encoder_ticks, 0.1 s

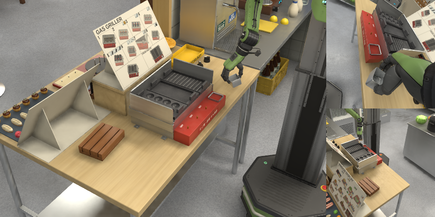R joints -53 44 121 -57 75, 165 -359 934, -21 8 -97, 76 -62 -21, 45, tips 14 17 124, 24 76 125, 6 77 125, -10 43 56. Torso joints 931. Base. Camera 1751 312 2008, -66 -46 -60, -57 82 0
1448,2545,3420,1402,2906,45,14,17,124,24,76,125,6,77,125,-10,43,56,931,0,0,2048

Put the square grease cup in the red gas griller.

1445,2546,3420,1404,2908,30,15,39,119,23,65,124,6,66,123,-10,43,56,931,0,0,2066
